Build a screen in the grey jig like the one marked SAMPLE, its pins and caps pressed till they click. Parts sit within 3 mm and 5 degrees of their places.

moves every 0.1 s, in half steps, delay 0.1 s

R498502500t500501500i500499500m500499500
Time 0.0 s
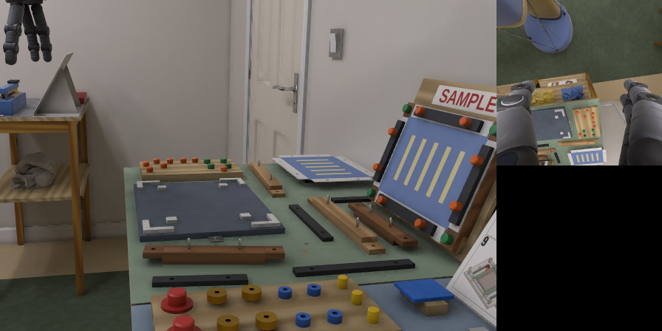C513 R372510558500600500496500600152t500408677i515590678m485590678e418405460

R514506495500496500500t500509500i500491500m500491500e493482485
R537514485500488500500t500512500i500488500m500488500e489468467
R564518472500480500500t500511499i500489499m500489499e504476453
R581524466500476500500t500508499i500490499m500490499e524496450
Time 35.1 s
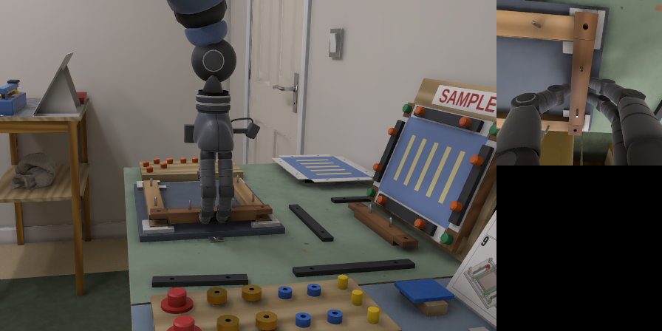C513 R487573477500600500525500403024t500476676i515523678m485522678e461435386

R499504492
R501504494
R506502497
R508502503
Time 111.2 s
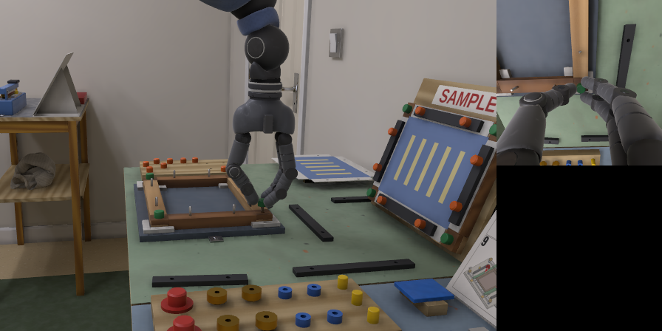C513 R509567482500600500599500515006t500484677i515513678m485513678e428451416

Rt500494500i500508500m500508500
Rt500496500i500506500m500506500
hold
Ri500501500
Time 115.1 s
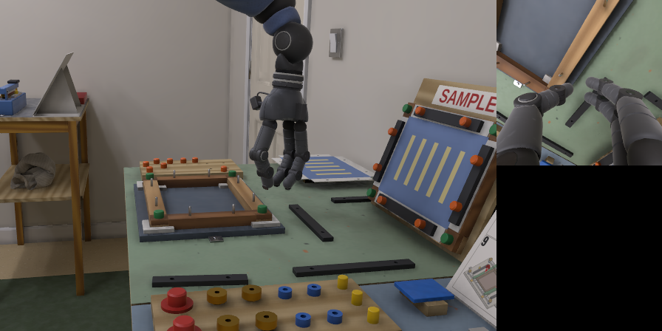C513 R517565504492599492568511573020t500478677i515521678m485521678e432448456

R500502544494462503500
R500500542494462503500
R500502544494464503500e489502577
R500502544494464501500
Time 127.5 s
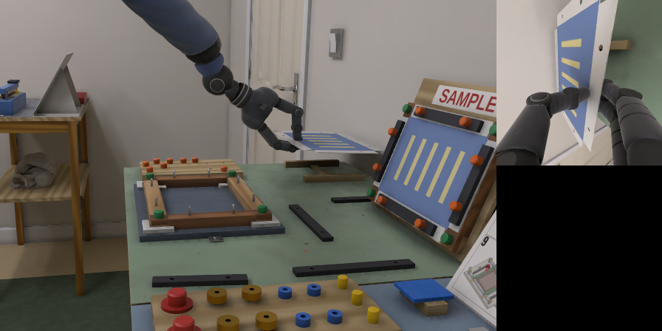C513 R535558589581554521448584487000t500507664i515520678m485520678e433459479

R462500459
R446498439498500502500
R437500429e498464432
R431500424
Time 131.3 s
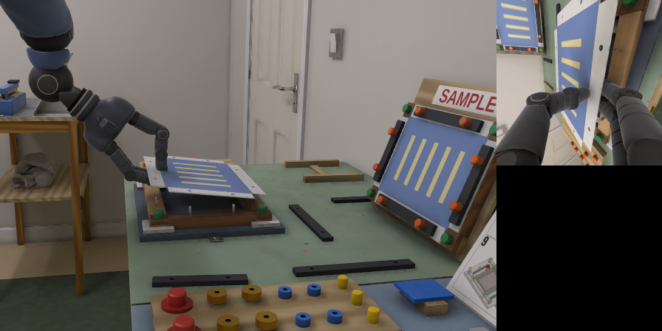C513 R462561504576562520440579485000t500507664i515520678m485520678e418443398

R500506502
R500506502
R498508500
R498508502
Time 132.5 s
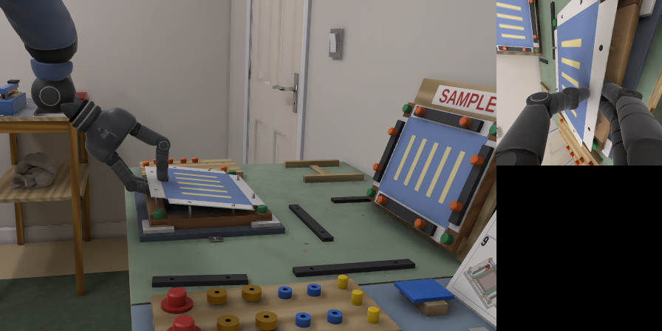C513 R462566505576562519440578485000t500507664i515520678m485520678e421447400

R498500502
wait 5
Rt500501500i500495498m500495498
Rt500501500i500499500m500499500
R496500502t500499500i500501500m500501500
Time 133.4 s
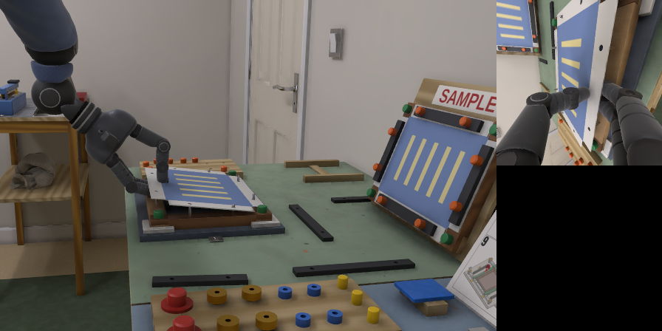C513 R462567505576562519440578485000t500506664i515520678m485520678e421448400

R494500501
R486500499
R476500496e498494498
R469502495e498492500
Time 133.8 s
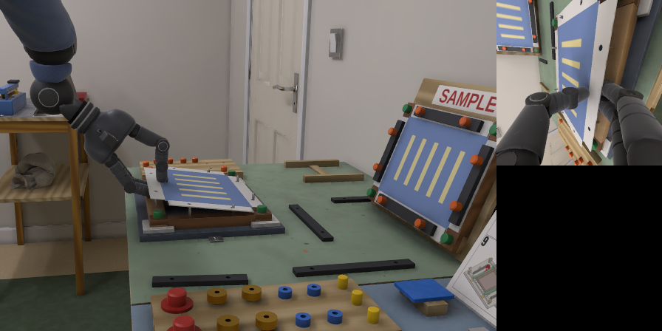C513 R461567504576562519440578485000t500505664i515522679m485522679e421448400

R469502495e498490500
R471504495
R476506496
R480508498
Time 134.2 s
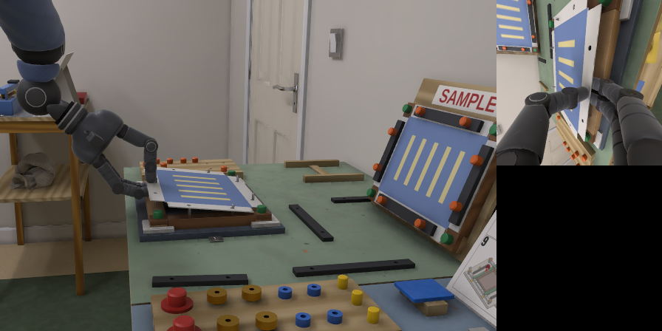C513 R455567503576562520440578485000t500505664i515522679m485522679e421446402

R482508498t500502499i500498499
R484508499m500498499
R486510499
R486510499t500499500i500501500
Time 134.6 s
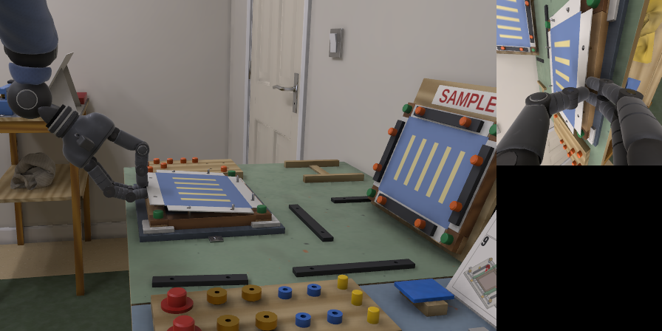C513 R452569502576562519440578485000t500506664i515521678m485521678e422446404

R482506498t500499500i500501500m500501500e501514486
R482502498e500518482
R490500499500500500500t500488507i500498500m500499500
Rt500482510i500497500m500497500
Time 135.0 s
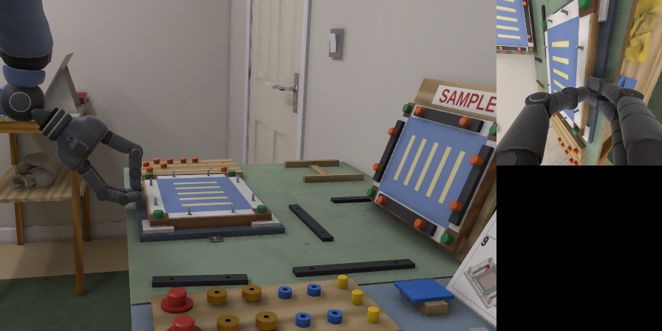C513 R449570501576562520440578485000t500505664i515521678m485521678e423449404

Rt500481510
Rt500487506
Rt500492503
Rt500496502
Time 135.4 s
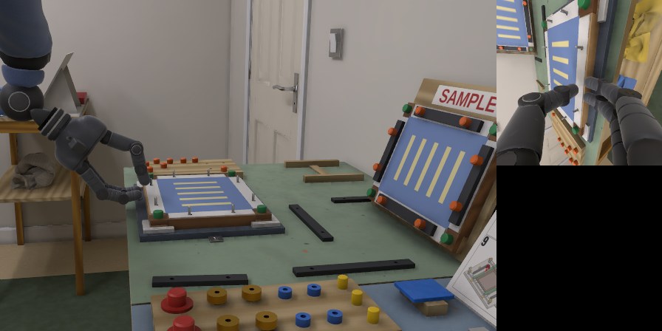C513 R448570501576562520440578484010t500486674i515518678m485518678e423449404

Rt500497501
hold
hold
R511480505498500502500
R525460510497500506500
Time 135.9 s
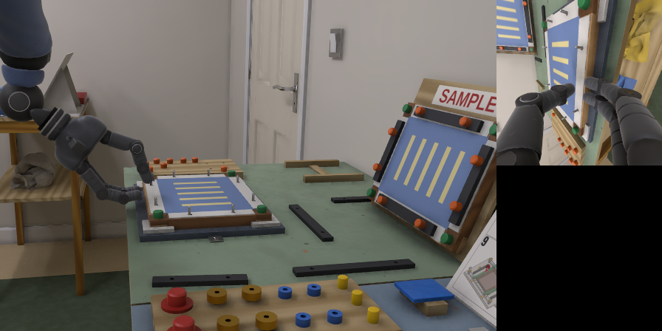C513 R449570501576562520440578484015t500481676i515518678m485518678e423449404

R541462514496500518500
R554476517493500529500e472472462
R562484516491500533500e480474478
R562486518491500535500e488476495
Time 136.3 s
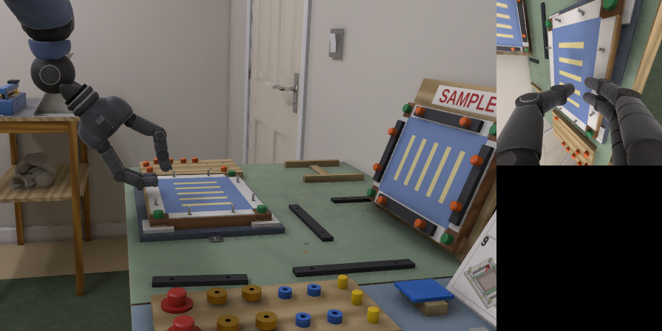C513 R458563504566574516429568481015t500480676i515518678m485518678e418442399

R562488518491500537500e497484506
R560488519491500537500e504486518
R560490517491500537500
R560490517491500535500
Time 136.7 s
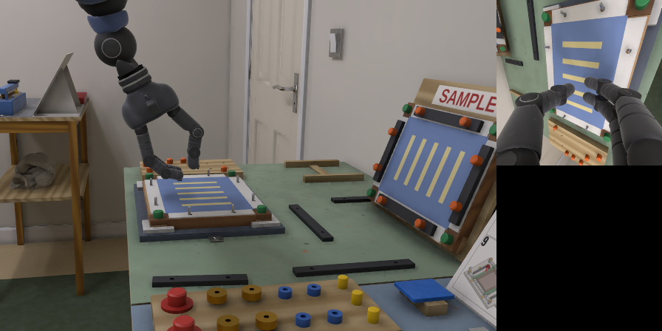C513 R472561507543590511413545478015t500480676i515518678m485518678e418438401

R560490519491500535500
R560490519491500535500
R560492519491500533500
R556492517491500531500e526502592
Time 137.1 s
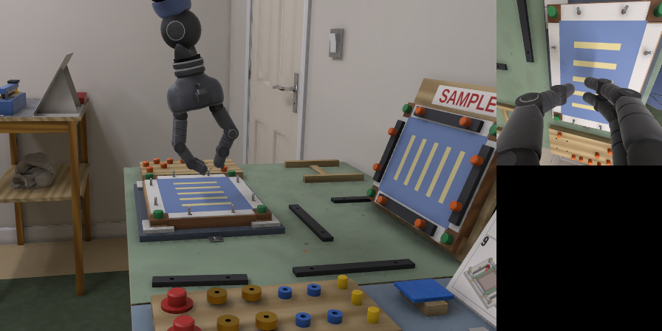C513 R484559510518598505405519475015t500480676i515518678m485518678e422438413

R545494514492500525500
R533494511494500519500
R516498505497500510500
R504500504498500502500
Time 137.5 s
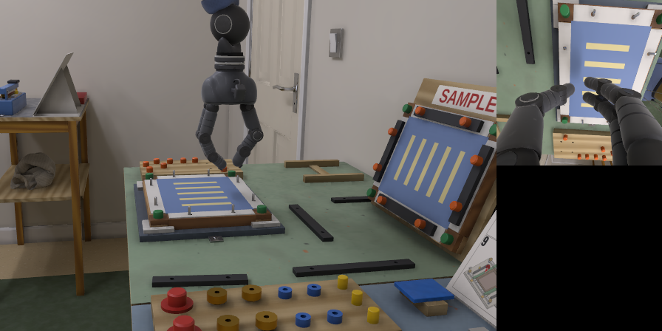C513 R493557512500600501403500475015t500480676i515518678m485518678e427439429

hold
hold
hold
B505502500
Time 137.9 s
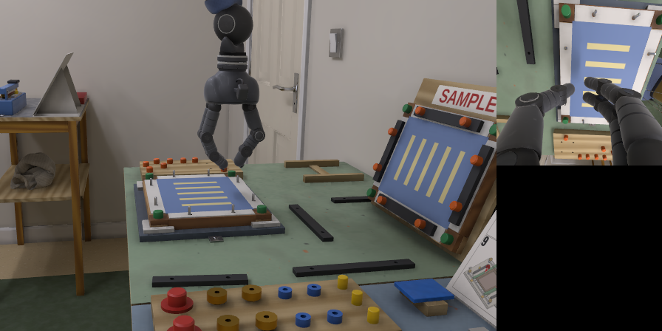C513 R493557513500600500403500475015t500480676i515518678m485518678e427439431

B514503500
B523505500
B531507501
B537508501
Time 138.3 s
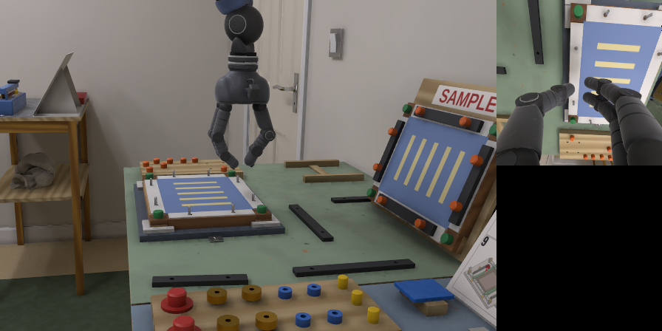C513 R500558515500600500403500475015t500480676i515518678m485518678e433440433

B541509500
B542509500
B540508501
B535507501
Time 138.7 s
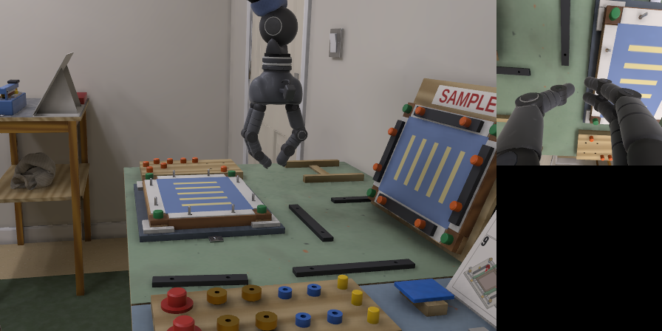C513 R518558520500600500403500475015t500480676i515518678m485518678e449439438

B529506500
B521505500
B511503501
hold
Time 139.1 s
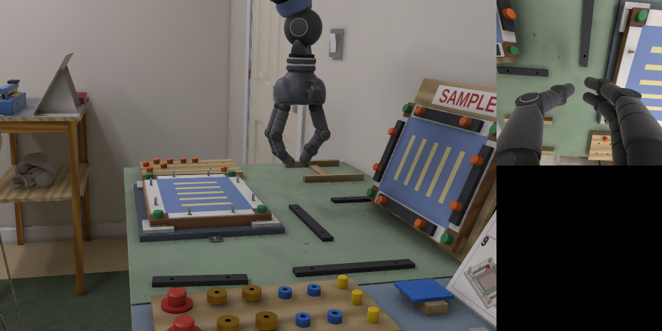C513 R528558523500600500403500475015t500480676i515518678m485518678e462439441

hold
R498500500
hold
hold
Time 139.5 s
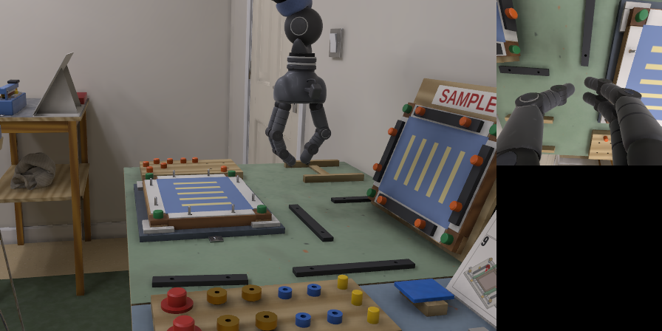C513 R528557523500600500403500474015t500480676i515518678m485518678e463439441

hold
hold
R502504474
R507510445
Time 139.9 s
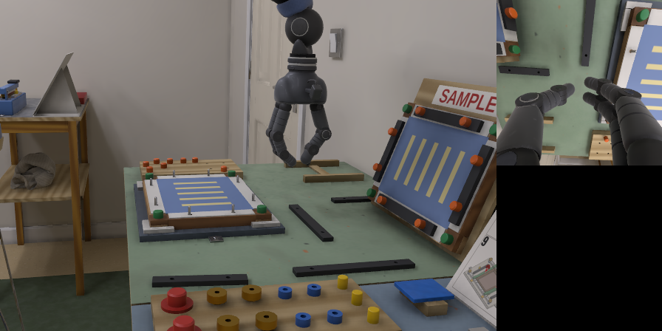C513 R528557523500600500403500474015t500480676i515518678m485518678e463439442

R512514417
R515518404
R517518398e486506437
R513520404e487506447
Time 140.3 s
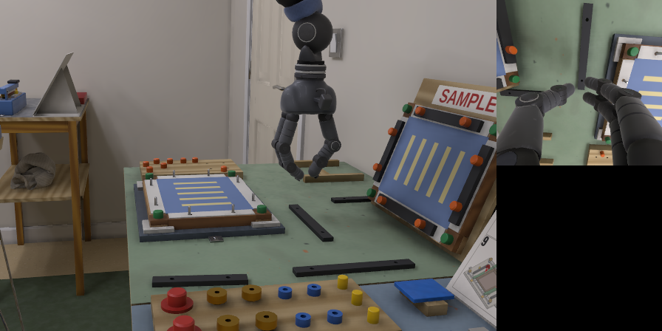C513 R532561504500600500403500474015t500480676i515518678m485518678e461441430

R511520421
R507522445
R503514472
hold
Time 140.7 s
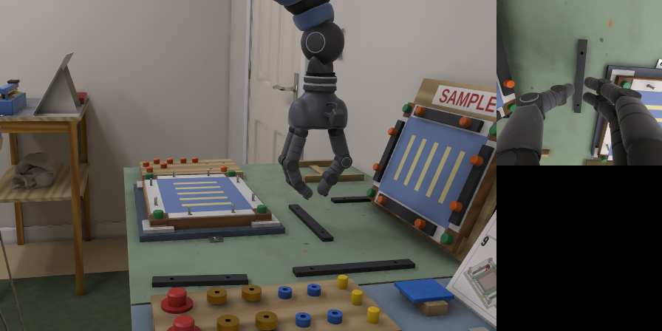C513 R534565489500600501403500474015t500480676i515518678m485518678e458443419

hold
hold
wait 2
R500500500
hold
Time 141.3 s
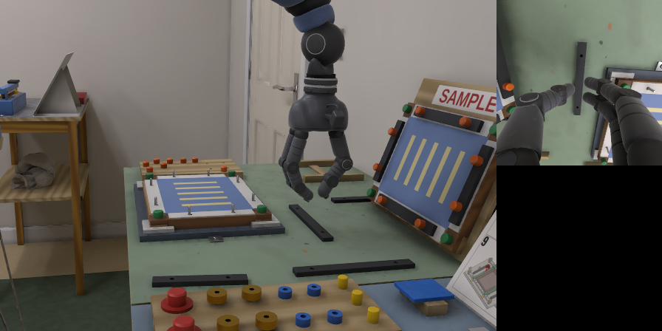C513 R534565488500600500403500474015t500480676i515518678m485518678e458443418

hold
hold
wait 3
R496520502
R492540503
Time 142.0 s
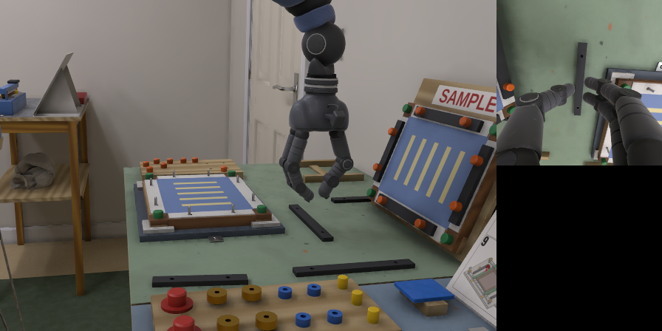C513 R535565488500600500403500474015t500480676i515518678m485518678e458443418

R492552501
R494546501
R494538501
R496524502
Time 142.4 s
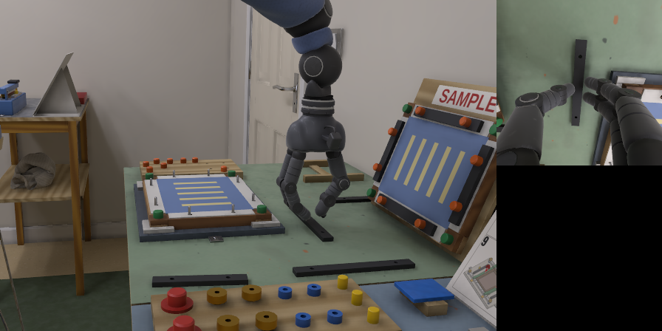C513 R534576488500600500403500474015t500480676i515518678m485518678e460449418

R498512502
hold
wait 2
Rt500499500i500496500m500496500
hold
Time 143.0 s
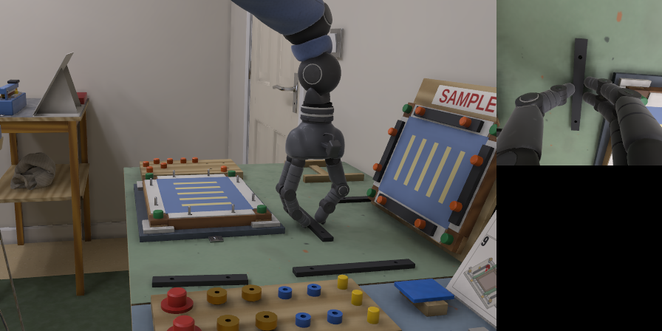C513 R534578488500600500403500474015t500481676i515518678m485518678e460451418

Ri500496500m500496500
Ri500495500m500496500
Rm500496500
Ri500499500m500496500
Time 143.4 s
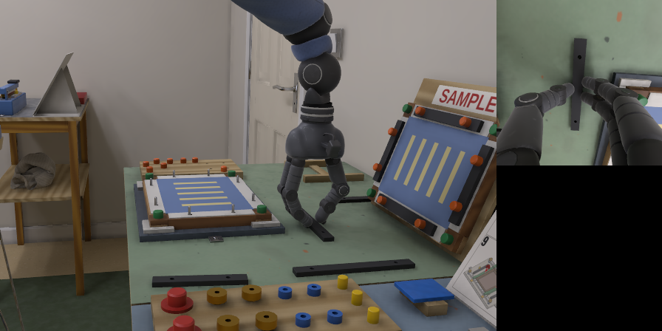C513 R534578488500600500403500474011t500479676i515513678m485513678e460451418

Rt500502500i500499500m500499500
Rt500505499i500497499m500498499
hold
Rt500505499i500496499m500497499
Rm500497499
Rt500504499i500496499m500497499
Rm500497499
Rt500504499i500496499m500497499
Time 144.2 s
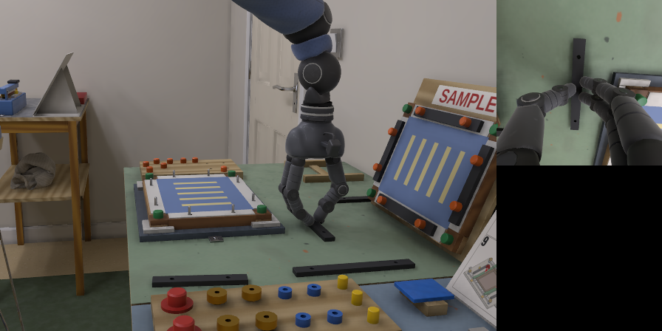C513 R534578488500600500403500474004t500484676i515510678m485510677e460450418

R498502502i500496499m500497499
Rt500504498i500495498m500497499
Rt500504498i500496498m500496499
Ri500495499
Rt500506498i500495498m500495498
hold
R494490503t500507498i500494498m500494498
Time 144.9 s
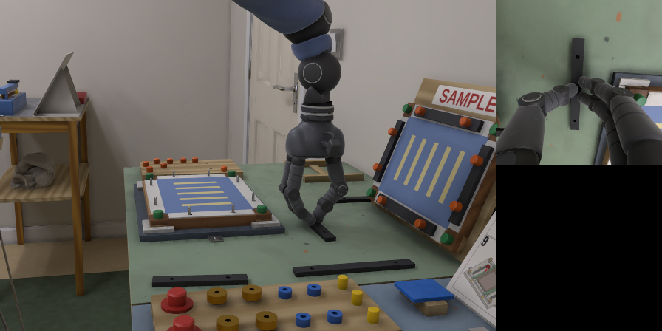C513 R534578488500600500403500474000t500486675i515507677m485507677e460450418

R490468505t500508497e494478503
R475452516500502500500t500509496i500493497m500494497e490468501
R451448531m500493497e486464495
R429456541
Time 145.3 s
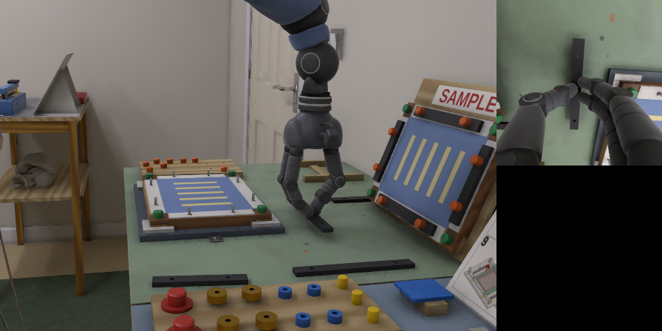C513 R531572489500600500403500475000t500486676i515507677m485507677e459446418

R422464547
R418470550
R420472549
R418474550
